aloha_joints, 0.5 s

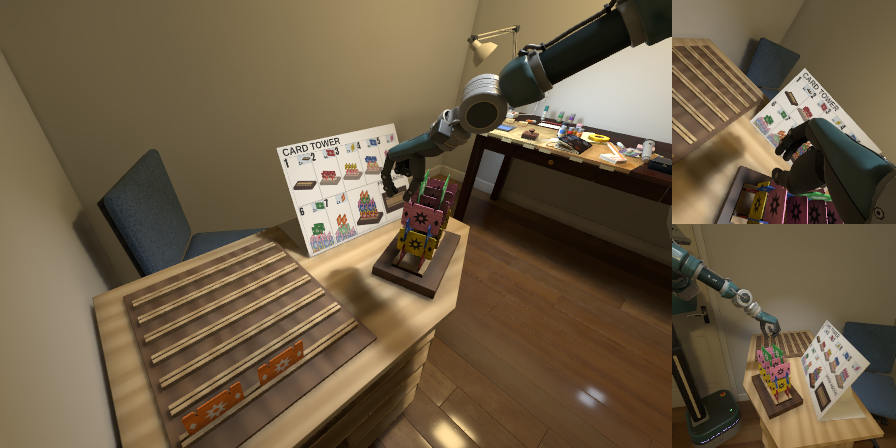R joints 30 127 -67 115 92 -13 24, 325 -545 244, 3 -1 -100, 95 -32 3, 17, tips 15 31 125, 24 63 125, 7 62 125, -10 41 66, -21 39 59. Torso joints 764. Base. Camera 253 30 544, 29 -78 -56, -93 -36 2
[0.516, 2.220, -1.175, 2.014, 1.599, -0.225, 0.419, 0.18, 0.015, 0.031, 0.125, 0.024, 0.063, 0.125, 0.007, 0.062, 0.125, -0.010, 0.041, 0.066, -0.021, 0.039, 0.059, 0.764, 0.000, 0.000, 0.000]

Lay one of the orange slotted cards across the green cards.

[0.735, 1.941, -1.216, 2.264, 0.755, -0.694, 1.283, 0.17, 0.015, 0.031, 0.125, 0.024, 0.063, 0.126, 0.006, 0.063, 0.125, -0.010, 0.041, 0.066, -0.021, 0.039, 0.060, 0.764, 0.000, 0.000, 0.000]
